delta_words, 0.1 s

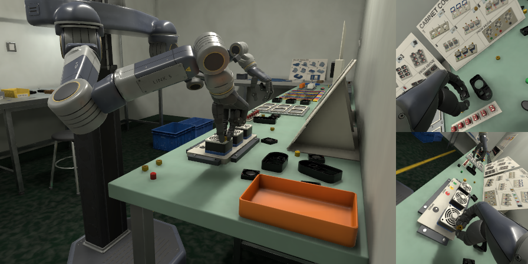R 70 197 696, -1 100 0, 51 0 86, 7, tips 15 34 124, 24 56 126, 6 57 125, -10 43 56, -22 42 51. L 276 169 1210, 0 100 0, -88 0 47, 23, tips 15 -28 124, 24 -66 126, 6 -66 126, -10 -40 66, -21 -39 59. Base. Camera 267, 0 26 97, 100 0 0

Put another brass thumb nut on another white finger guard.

R left 2 cw 26 close 7t501508498i499495498m500495498r500500500l500500500 L left 1 tipaway 0 close 1t501499500i500500500m500500500r500500500l500500500 B500500500
